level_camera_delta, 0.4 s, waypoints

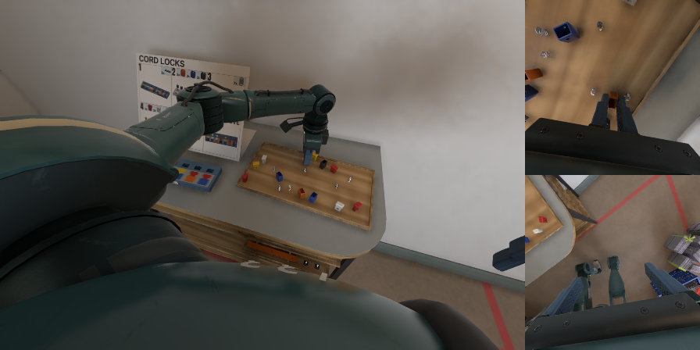R 336 249 51, 0 100 0, 77 0 -64, 110. L 149 474 500, 0 100 0, 16 0 99, 16. Base. Head 40 48. Camera 1281, 0 74 67, 100 0 0

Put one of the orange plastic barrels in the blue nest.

L500495500500500500485
